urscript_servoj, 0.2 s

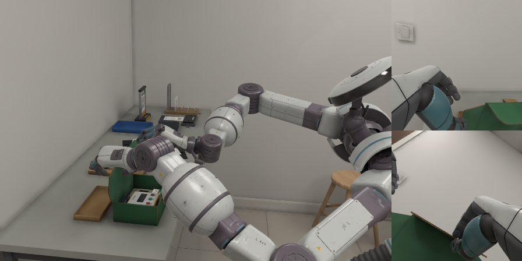R joints 135 32 -106 109 -8 -77 106, 908 2 232, 87 3 -49, 49 1 87, 5, tips 20 46 152, 25 71 154, 6 72 156. L joints 100 46 -38 90 70 -58 47, 936 236 247, 22 -65 -73, -97 -12 -19, 42, tips 22 -27 153, 30 -89 154, 6 -89 154. Torso joints 281. Base. Camera 554 1343 764, 11 -94 -32, -99 -13 3
servoj([2.3485, 0.5556, -1.8534, 1.9031, -0.1438, -1.3380, 1.8550]) # right
rq_move(245) # right
set_thumb([0.020, 0.046, 0.152]) # right
set_index([0.025, 0.071, 0.154]) # right
set_middle([0.006, 0.072, 0.156]) # right
servoj([1.7374, 0.8063, -0.6583, 1.5652, 1.2253, -1.0160, 0.8177]) # left
rq_move(166) # left
set_thumb([0.022, -0.027, 0.153]) # left
set_index([0.030, -0.089, 0.154]) # left
set_middle([0.006, -0.089, 0.154]) # left
set_torso([0.281])
set_base([0.000, 0.000, 0.0000])

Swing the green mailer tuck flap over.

servoj([2.3555, 0.5599, -1.8357, 1.9015, -0.0219, -1.3026, 1.8072]) # right
rq_move(243) # right
set_thumb([0.020, 0.045, 0.151]) # right
set_index([0.025, 0.073, 0.154]) # right
set_middle([0.006, 0.073, 0.154]) # right
servoj([1.7384, 0.8033, -0.6598, 1.5597, 1.2249, -1.0160, 0.8151]) # left
set_base([0.000, 0.000, 0.0002])
